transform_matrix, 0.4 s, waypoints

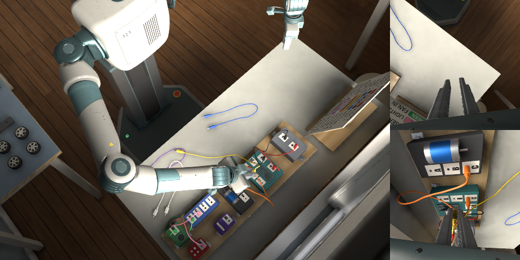R 695 2 113, 14 56 -82, -97 25 1, 11. L 425 478 212, 0 0 -100, -70 71 0, 21. Base. Camera 937 -374 1589, -33 21 -92, 68 73 -7
right matrix: -0.211 -0.968 0.138 0.695 -0.787 0.251 0.563 0.002 -0.579 0.010 -0.815 0.113; gripper: 0.011
left matrix: -0.711 -0.703 0.003 0.425 -0.703 0.711 -0.002 0.478 -0.001 -0.003 -1.000 0.212; gripper: 0.021
base: 0.000 0.000 0.000

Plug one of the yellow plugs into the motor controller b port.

right matrix: -0.212 -0.965 0.151 0.702 -0.784 0.261 0.563 0.004 -0.583 0.001 -0.812 0.095; gripper: 0.000
